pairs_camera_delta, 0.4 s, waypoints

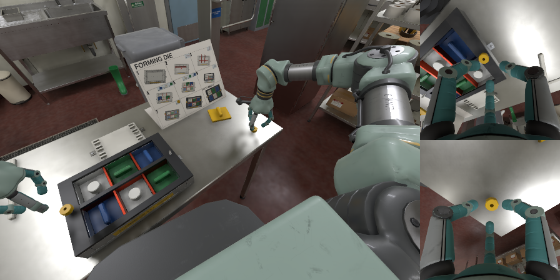R 206 -73 761, 0 64 77, 59 -62 52, 50, tips 0 -33 146, 29 17 147, -29 16 147. L -436 154 419, -1 64 76, -82 44 -38, 41, tips 0 28 146, 25 -14 147, -25 -15 147. Base. Head -27 50. Camera 591, 0 -64 -77

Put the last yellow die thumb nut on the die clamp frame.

R: position x=+2 y=+18 z=+27 grip=-1 thumb thumb_x=+0 thumb_y=+1 thumb_z=+0 index index_x=+0 index_y=+0 index_z=+0 middle middle_x=+0 middle_y=+0 middle_z=+0 | L: position x=+1 y=+0 z=+0 grip=-1 thumb thumb_x=+0 thumb_y=+0 thumb_z=+0 index index_x=+0 index_y=+0 index_z=+0 middle middle_x=+0 middle_y=+0 middle_z=+0 | base forward=+0 left=+1 turn_left=+0.0 | head pan=+0.1 tilt=+0.0
